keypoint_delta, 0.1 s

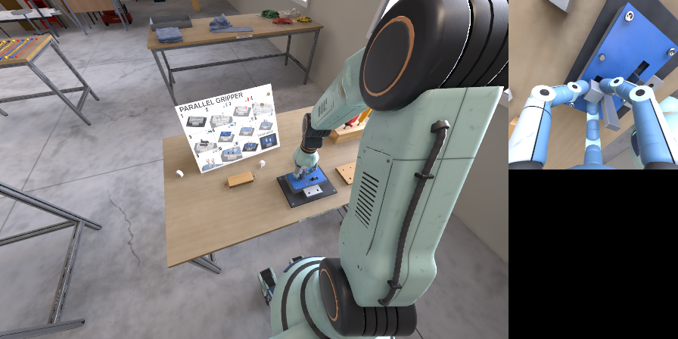R 196 596 412, 2 100 -1, 34 -1 -94, 18, tips 0 -16 145, 16 9 146, -16 8 146. Base. Camera 658, 0 81 58, 100 0 0

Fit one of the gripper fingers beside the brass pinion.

R499500500505500486495500514t500504498i491497496m509498497 B500500500
